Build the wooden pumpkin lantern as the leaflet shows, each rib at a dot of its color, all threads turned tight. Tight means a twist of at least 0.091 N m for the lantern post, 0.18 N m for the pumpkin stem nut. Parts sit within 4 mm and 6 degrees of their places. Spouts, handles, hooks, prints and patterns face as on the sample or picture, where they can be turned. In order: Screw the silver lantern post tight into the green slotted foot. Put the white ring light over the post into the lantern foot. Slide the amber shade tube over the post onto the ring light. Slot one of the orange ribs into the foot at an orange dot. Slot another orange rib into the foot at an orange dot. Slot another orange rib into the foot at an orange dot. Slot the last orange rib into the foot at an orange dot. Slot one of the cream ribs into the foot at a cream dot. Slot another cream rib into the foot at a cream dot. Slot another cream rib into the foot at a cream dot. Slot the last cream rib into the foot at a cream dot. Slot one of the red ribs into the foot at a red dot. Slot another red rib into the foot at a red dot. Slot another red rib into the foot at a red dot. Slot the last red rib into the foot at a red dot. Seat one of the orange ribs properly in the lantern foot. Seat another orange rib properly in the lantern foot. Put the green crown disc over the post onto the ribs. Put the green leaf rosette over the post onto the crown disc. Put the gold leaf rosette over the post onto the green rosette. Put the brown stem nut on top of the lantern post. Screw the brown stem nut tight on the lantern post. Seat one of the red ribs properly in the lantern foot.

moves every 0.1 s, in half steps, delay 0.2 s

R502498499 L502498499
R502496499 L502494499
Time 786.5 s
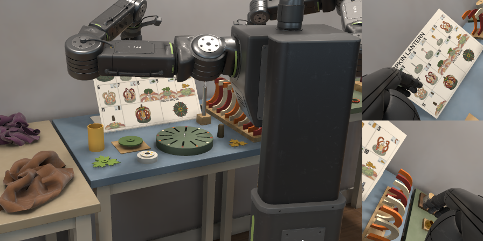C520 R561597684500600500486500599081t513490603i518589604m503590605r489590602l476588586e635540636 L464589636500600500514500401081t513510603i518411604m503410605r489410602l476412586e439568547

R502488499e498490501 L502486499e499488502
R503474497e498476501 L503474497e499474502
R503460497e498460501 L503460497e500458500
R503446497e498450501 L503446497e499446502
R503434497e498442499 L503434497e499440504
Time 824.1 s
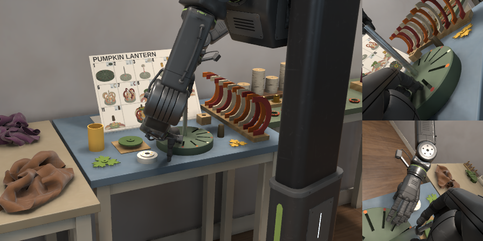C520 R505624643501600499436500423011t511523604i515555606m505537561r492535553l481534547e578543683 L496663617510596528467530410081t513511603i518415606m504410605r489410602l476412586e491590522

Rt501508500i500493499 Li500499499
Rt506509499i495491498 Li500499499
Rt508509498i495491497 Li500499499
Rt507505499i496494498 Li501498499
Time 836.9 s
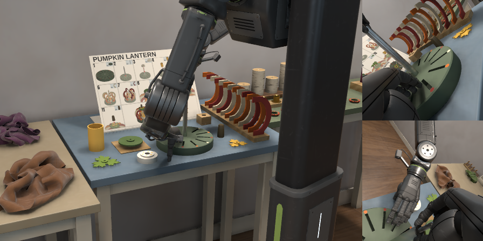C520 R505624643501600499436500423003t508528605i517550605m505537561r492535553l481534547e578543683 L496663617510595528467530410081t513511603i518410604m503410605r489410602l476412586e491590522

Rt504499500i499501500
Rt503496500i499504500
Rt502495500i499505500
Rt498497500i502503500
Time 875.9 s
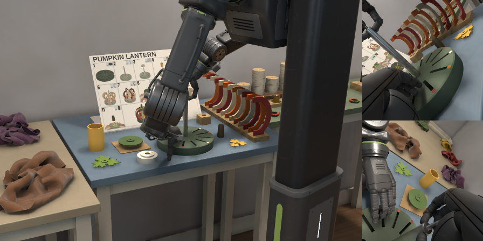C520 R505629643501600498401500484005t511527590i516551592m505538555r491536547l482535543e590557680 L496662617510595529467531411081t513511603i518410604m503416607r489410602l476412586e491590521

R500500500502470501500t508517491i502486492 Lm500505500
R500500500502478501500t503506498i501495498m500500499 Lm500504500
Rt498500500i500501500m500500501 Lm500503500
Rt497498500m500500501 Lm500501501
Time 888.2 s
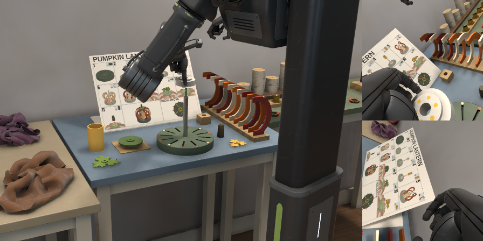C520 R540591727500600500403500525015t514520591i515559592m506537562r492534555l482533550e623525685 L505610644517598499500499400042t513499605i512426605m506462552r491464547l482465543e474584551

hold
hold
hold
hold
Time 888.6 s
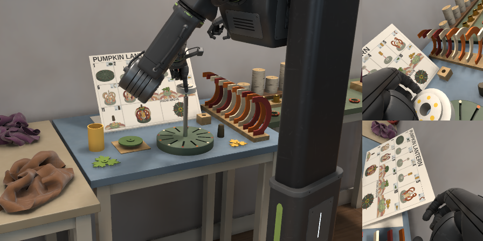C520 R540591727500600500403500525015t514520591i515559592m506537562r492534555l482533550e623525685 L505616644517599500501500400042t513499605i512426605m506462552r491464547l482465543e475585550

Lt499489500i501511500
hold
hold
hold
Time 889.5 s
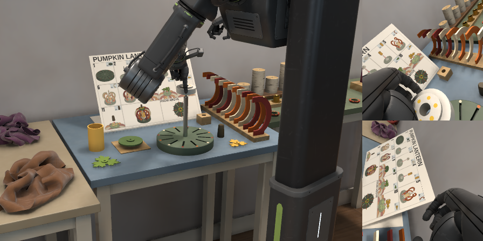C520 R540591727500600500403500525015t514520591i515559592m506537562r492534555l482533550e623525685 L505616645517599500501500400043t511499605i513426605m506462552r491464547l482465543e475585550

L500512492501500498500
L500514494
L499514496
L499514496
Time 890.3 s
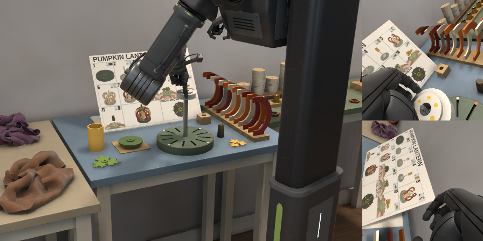C520 R540591727500600500403500525015t514520591i515559592m506537562r492534555l482533550e623525685 L505621643518598500501500400043t513499605i513426605m506462552r491464547l482465543e476586548

L501510498
hold
hold
hold
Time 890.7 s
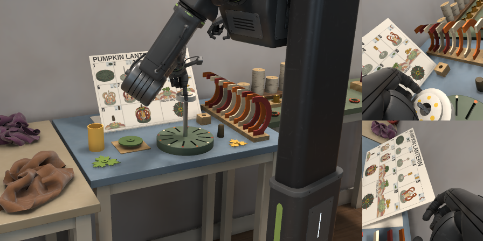C520 R540591727500600500403500525015t514520591i515559592m506537562r492534555l482533550e623525685 L505623643518598500501500400043t513499605i513426605m506462552r491464547l482465543e476586548

hold
L499502498500500492500t500488500
L497506497499500481500
L495512496499500468500
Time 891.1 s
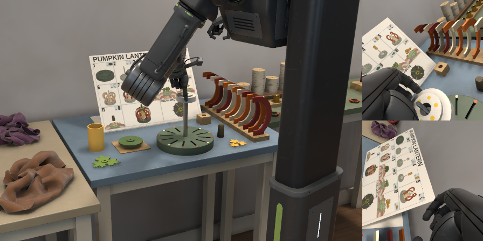C520 R540591727500600500403500525015t514520591i515559592m506537562r492534555l482533550e623525685 L505623643518598500501500400043t513499605i513426605m506462552r491464547l482465543e476586548

L493516496500500458500
L493516496501500454500
L493518496501498454500
L494528498500498463500
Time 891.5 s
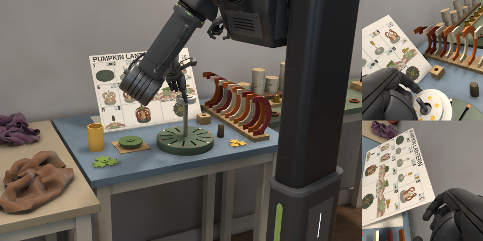C520 R540591727500600500403500525015t514520591i515559592m506537562r492534555l482533550e623525685 L505625643534594499500499400042t512499605i513425605m506462552r491464547l482465543e475585547

L494542498501498473500
L497570497
L499596498500500492500
L501614496
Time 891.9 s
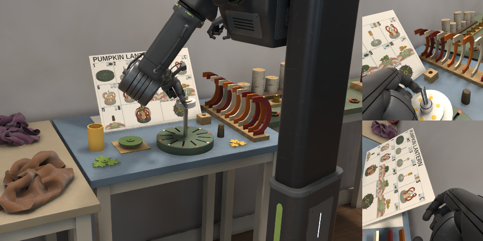C520 R540591727500600500403500525015t514520591i515559592m506537562r492534555l482533550e623525685 L505629643551586500501499400042t512499605i513425605m506462552r491464547l482465543e475585546

L501618496
L501602496
L501582496
L501560496
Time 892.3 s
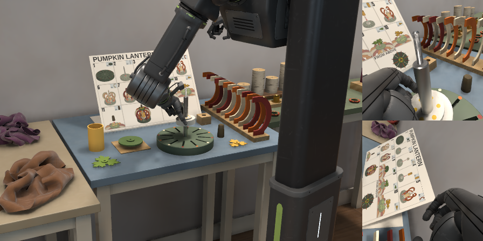C520 R540591727500600500403500525015t514520591i515559592m506537562r492534555l482533550e623525685 L505647643554584500500499400042t512499605i513425605m506462552r491464547l482465543e479588549

L499542496
L501526496
Lt503489501
L501504498
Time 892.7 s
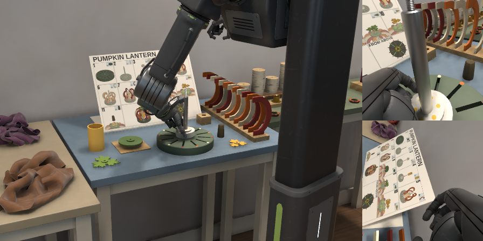C520 R540591727500600500403500525015t514520591i515559592m506537562r492534555l482533550e623525685 L505656643554584500501499400042t511499605i513425605m506462552r491464547l482465543e483590552

hold
hold
Lt500492500i500508500
Lt500497500i500503500
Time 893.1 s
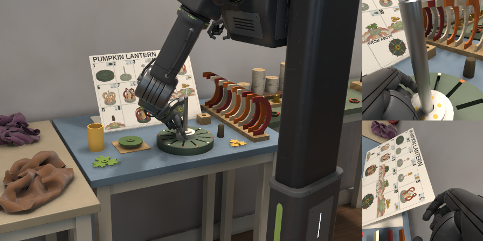C520 R540591727500600500403500525015t514520591i515559592m506537562r492534555l482533550e623525685 L505657643554584500501500400043t513499605i513425605m506462552r491464547l482465543e484590553

Lt500501500i500499500
Lt500501500i500499500
Lt500502500i500498500
Lt500502500i500498500
Lt500505500i500493500m500500502r500501501l500500501
Lt500508499i500490499m500501505r500502503l501502502
Lt499505499r500501505l500502505
Lm500500505l500501503
Lm500500505r500500502l500500502
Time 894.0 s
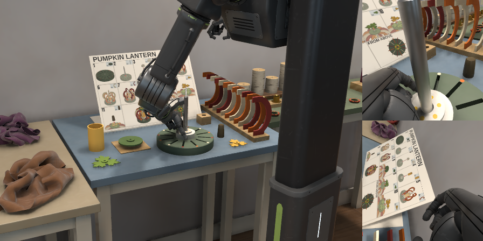C520 R540591727500600500403500525015t514520591i515559592m506537562r492534555l482533550e623525685 L505658643554584500501499400054t513506605i512416605m506462554r491465548l482466544e484590553

Lt500501500r500500502l501500501
Lm500501503l501500501
Lr500500502l500500501
Lr500500502l500500501
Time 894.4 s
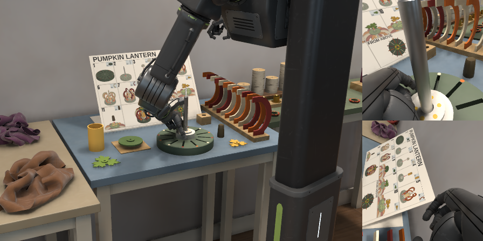C520 R540591727500600500403500525015t514520591i515559592m506537562r492534555l482533550e623525685 L505658643554584500501499400058t512509604i513413604m506463561r491466552l482467547e484590553

Ll500500501
Ll500500501
Lr500500501l500500501
hold
Ll501500501
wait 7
L488478497
L474456497
L444440498
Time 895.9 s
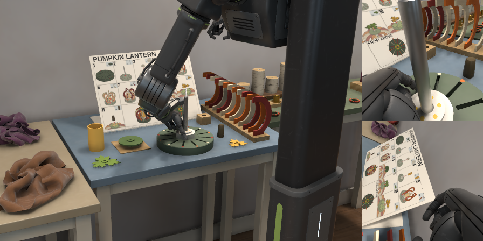C520 R540591727500600500403500525015t514520591i515559592m506537562r492534555l482533550e623525685 L505657643554584500501499400058t512509604i513413604m506464562r491466555l482467550e484590553

L416436496500498500500t500495501i500506501
L390440491501494502500t500493501i500508501
L373448484501488504500
L363458477501482504500i500502500
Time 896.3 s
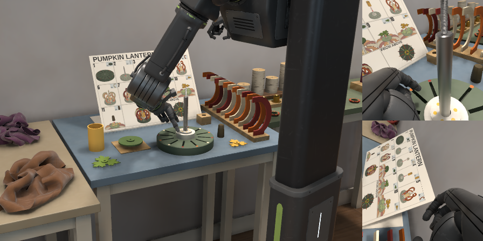C520 R540591727500600500403500525015t514520591i515559592m506537562r492534555l482533550e623525685 L496649643553585500501499400054t513506604i513416605m506464562r491466555l482467550e479588551

L358466471498476506500t500496501i500505501
L357470469498472506500t500499500i500501500
L358472467498472508500t500498500i500503500
L358476467500472508500t500495500i500506500m500500499r500500499l500500499e461468483
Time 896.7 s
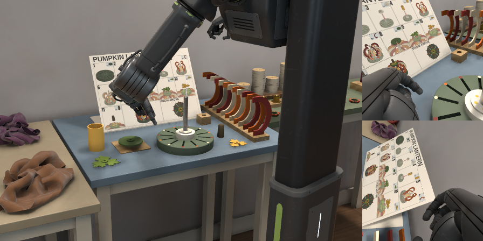C520 R540591727500600500403500525015t514520591i515559592m506537562r492534555l482533550e623525685 L475643640551586505511499401045t513501605i513422606m506464562r491466555l482467550e472583547

L358476467500472508500t500489501i500511501m500500497r500500497l500500498e464470487
L356476466500470508500t500501500i500496500m500500501r500501500l500500501
L359474468500472508500r500500501l500500501
L372476469498474508500t500507499
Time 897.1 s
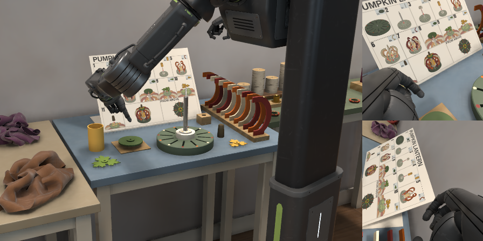C520 R540591727500600500403500525015t514520591i515559592m506537562r492534555l482533550e623525685 L452639636546588512526500403035t513494606i513430606m506464560r491466554l482467549e466578543

L389482474498478508500
L420500481498484506500
L451516488501490504500
L477520493
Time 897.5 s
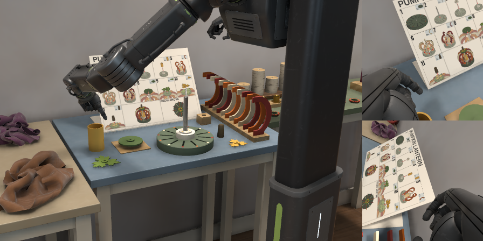C520 R540591727500600500403500525015t514520591i515559592m506537562r492534555l482533550e623525685 L432636632541590517539500408045t513500605i513421606m506464563r492466555l482467550e462575543

hold
L499506498500498500500
hold
hold
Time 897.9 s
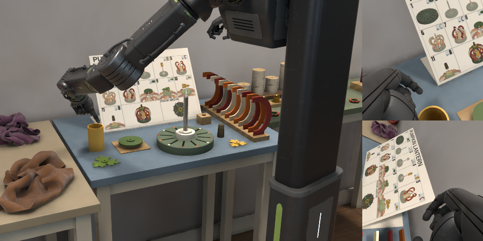C520 R540591727500600500403500525015t514520591i515559592m506537562r492534555l482533550e623525685 L428639631539590519542501409046t513501605i513421606m506464563r492466555l482467550e462575546

hold
L504514495
L504528493
L504542493
L504546495
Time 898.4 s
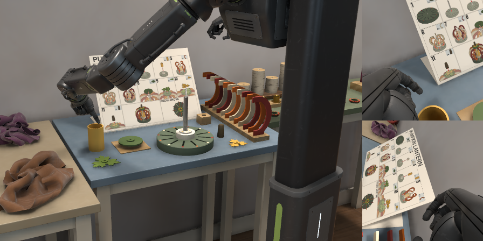C520 R540591727500600500403500525015t514520591i515559592m506537562r492534555l482533550e623525685 L428639631540590519542500409046t513501605i513421606m506464563r492466555l482467550e462575546

L502542499
L501534498
hold
L501510496498500501500
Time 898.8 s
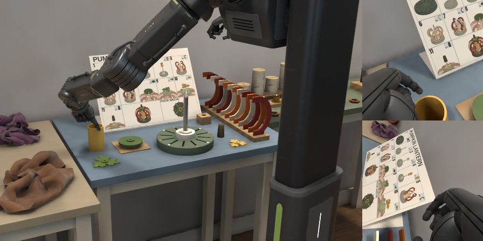C520 R540591727500600500403500525015t514520591i515559592m506537562r492534555l482533550e623525685 L428646630540590519542500409046t513501605i513421606m506464563r492466555l482467550e464577550

hold
Lt500498500i500502500
Lt500496500i500504500
hold
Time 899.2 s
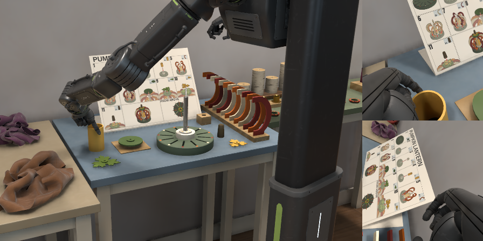C520 R540591727500600500403500525015t514520591i515559592m506537562r492534555l482533550e623525685 L428649630540590518542500409046t513501605i513421606m506464563r492466555l482467550e465577552

Lt500497500i500504500
Lt500497500i500504500
Lt500497500
Lt500497500i500504500
Lt500497500i500504500
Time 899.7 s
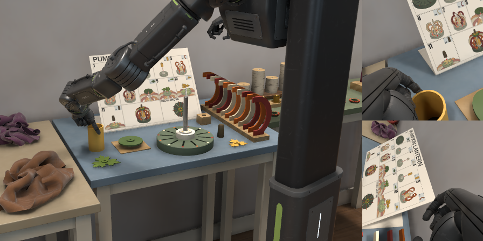C520 R540591727500600500403500525015t514520591i515559592m506537562r492534555l482533550e623525685 L428649630539590518542500409040t513497605i513426606m506464563r492466555l482467550e465577552

Lt500497500i500504500
Lt500497500i500499500
Li500503500m500500499
Lt500494500i500507500m500500497r500500498l500500498
L501496498l501500498
L501490498t501493499i501508499m500500497r500500498
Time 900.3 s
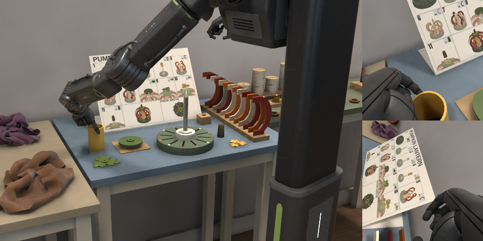C520 R540591727500600500403500525015t514520591i515559592m506537562r492534555l482533550e623525685 L428649630539590518542500409034t513493605i513429606m506464563r492466555l482467550e465577552

L501480498m500500497r500500498l501500498
L502468499r500500498
L502460499t500492500m500500497r500500498l500500498
L501466496r500500498l500500498
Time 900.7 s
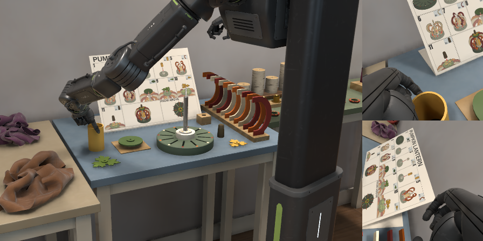C520 R540591727500600500403500525015t514520591i515559592m506537562r492534555l482533550e623525685 L428648630539590518542500409033t513493604i513431605m506464559r492466553l482467548e465577552

hold
L501488498m500499498r500500498l500499498
hold
hold
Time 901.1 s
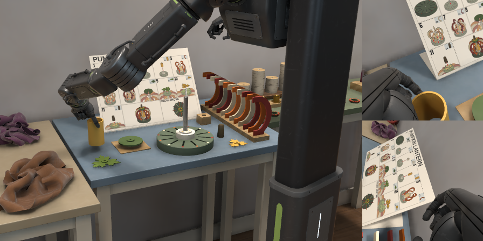C520 R540591727500600500403500525015t514520591i515559592m506537562r492534555l482533550e623525685 L428643630539590518542500409033t513493604i513431605m506464556r492466551l482467546e463576548

hold
Lt500493500r500499499l500499499
hold
L505496497
L522482502500504500500
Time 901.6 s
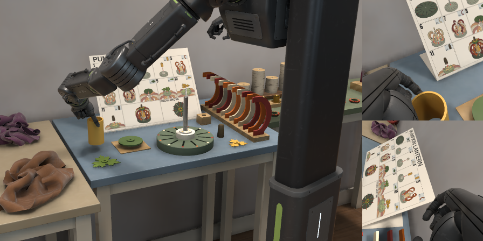C520 R540591727500600500403500525015t514520591i515559592m506537562r492534555l482533550e623525685 L428643630539590518542500409033t513493605i513431605m506463554r492466549l482465544e463576548

L546464505500508500500
L576442512500512500500e489488453
L600426514500516500500e486482446
L616414517501518498500e485478452
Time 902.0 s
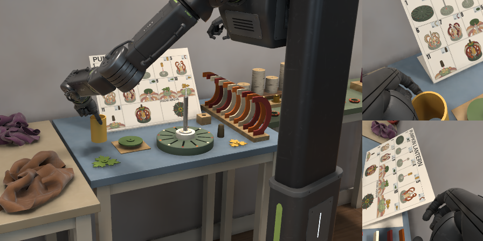C520 R540591727500600500403500525015t514520591i515559592m506537562r492534555l482533550e623525685 L432640631540590517540500408033t513493605i513431605m506463554r492465548l482465544e463576545

L624410517501520498500
L626406518501520498500
L626406518501520498500
L626406518501520498500
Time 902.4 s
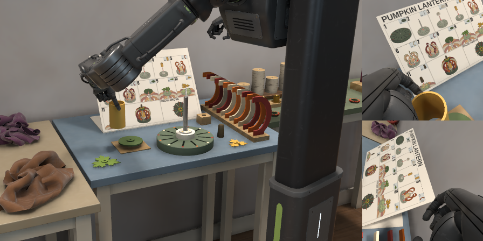C520 R540591727500600500403500525015t514520591i515559592m506537562r492534555l482533550e623525685 L449627634541590513532500405033t513493605i513431605m506463554r492465548l482465544e461573537

L626406518501522498500
L627406520501522498500
L627404520501522498500
L625404520500520500500
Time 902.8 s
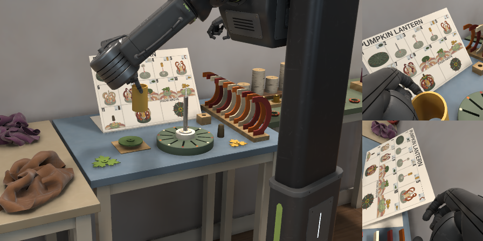C520 R540591727500600500403500525015t514520591i515559592m506537562r492534555l482533550e623525685 L468613637542590509521500402033t513493605i513431605m506463554r492465548l482465544e460571535

L625406520500520500500
L625414520500520500500
L620428518501520498500
L602468513501518498500
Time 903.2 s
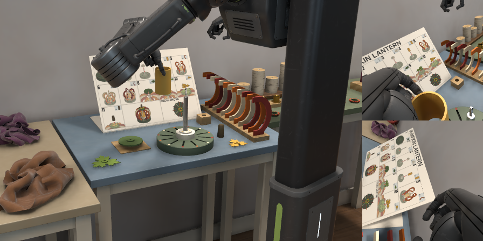C520 R540591727500600500403500525015t514520591i515559592m506537562r492534555l482533550e623525685 L488598640542590504510499401033t513493605i513431605m506463554r492465548l482465544e459571541

L578510510501514498500t502492500i500507500r500499500
L548558506
L525592501
L509614496
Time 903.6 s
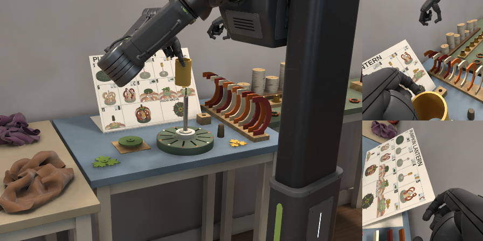C520 R540591727500600500403500525015t514520591i515559592m506537562r492534555l482533550e623525685 L503594643543590500501499400033t513493605i513431605m506463554r492465548l482465544e461574550

L501622496t499493500
L502626494
L499624496
L501610496
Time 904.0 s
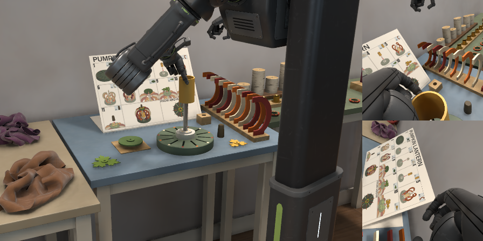C520 R540591727500600500403500525015t514520591i515559592m506537562r492534555l482533550e623525685 L505611643544590499500499400033t514492605i512431605m506463554r492464548l482465544e466579548

L499590496
L499558496
L499530496
hold
